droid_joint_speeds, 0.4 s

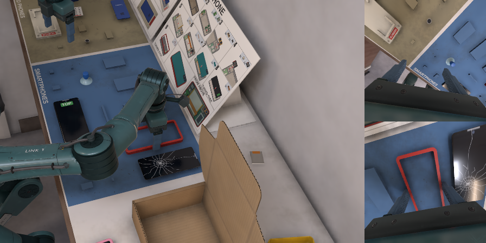R joints 103 24 -106 77 -76 82 -129, 539 -119 17, 0 -1 -100, -1 -100 1, 80. L joints 100 64 -75 119 -74 108 -92, 366 266 128, 0 -1 -100, 49 -87 0, 92. Torso joints 248. Base. Camera 210 -1015 1151, 28 60 -75, 94 -35 8

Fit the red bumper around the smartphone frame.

[0.03, 0.00, 0.02, -0.01, 0.02, 0.04, -0.01, 0.35, 0.00, 0.00, 0.00, 0.00, 0.00, 0.00, 0.00, 0.16, 0.000, 0.000, 0.000, 0.000]
